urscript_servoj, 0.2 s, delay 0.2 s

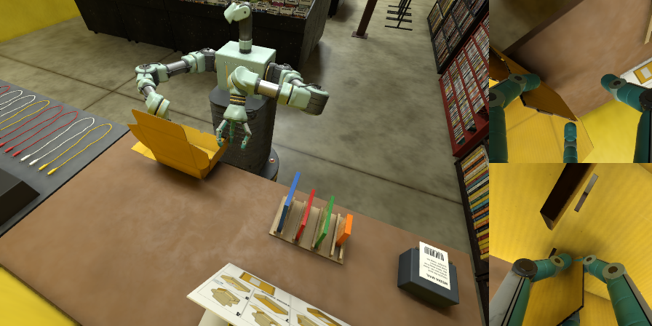R joints 97 25 -93 81 -124 105 116, 596 -126 16, 15 -1 -99, 5 100 0, 0, tips 0 -7 144, 3 9 144, -5 3 146. L joints 108 38 -83 117 -146 121 124, 535 178 155, 56 10 -82, -2 99 10, 84, tips 0 50 146, 43 -25 147, -43 -25 147. Torso joints 214. Base. Camera 1077 483 768, -59 -27 -76, -42 91 0
servoj([1.6958, 0.4287, -1.6175, 1.4191, -2.1663, 1.8324, 2.0296]) # right
rq_move(255) # right
set_thumb([0.000, -0.007, 0.144]) # right
set_index([0.003, 0.009, 0.144]) # right
set_middle([-0.005, 0.003, 0.146]) # right
servoj([1.8792, 0.6684, -1.4557, 2.0374, -2.5541, 2.1125, 2.1568]) # left
rq_move(105) # left
set_thumb([0.000, 0.050, 0.146]) # left
set_index([0.043, -0.025, 0.147]) # left
set_middle([-0.043, -0.025, 0.147]) # left
set_torso([0.214])
set_base([0.000, 0.000, 0.0000])

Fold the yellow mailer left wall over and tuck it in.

servoj([1.6696, 0.4249, -1.6212, 1.4028, -2.1628, 1.8152, 2.0176]) # right
rq_move(189) # right
set_thumb([0.000, 0.019, 0.127]) # right
set_index([-0.024, -0.015, 0.115]) # right
set_middle([0.028, -0.016, 0.113]) # right
servoj([1.8193, 0.5446, -1.3375, 1.8119, -2.3922, 2.0868, 2.1162]) # left
rq_move(106) # left
set_thumb([0.000, 0.051, 0.146]) # left
set_index([0.042, -0.026, 0.147]) # left
set_middle([-0.043, -0.025, 0.146]) # left
set_base([0.000, 0.000, -0.0002])
